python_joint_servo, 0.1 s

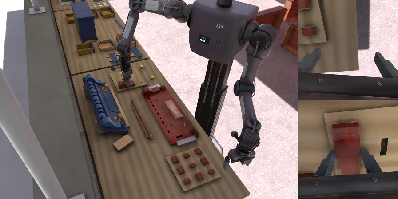R joints 37 88 -99 90 -28 -2 -59, 226 -534 45, 0 0 -100, -50 -87 0, 54. L joints 0 -1 29 94 -18 -94 39, 416 378 99, 0 0 -100, -77 64 0, 110. Torso joints 945. Base. Camera 1194 425 1137, -58 -45 -68, -62 79 1
right.servo_j([0.650, 1.540, -1.721, 1.573, -0.495, -0.029, -1.033])
right.gripper.move(0.054)
left.servo_j([0.007, -0.022, 0.503, 1.635, -0.313, -1.635, 0.682])
left.gripper.move(0.110)
torso.move(0.945)
base.move(0.000, 0.000, 0.000)

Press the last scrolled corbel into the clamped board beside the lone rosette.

right.servo_j([0.637, 1.514, -1.727, 1.545, -0.474, -0.026, -1.031])
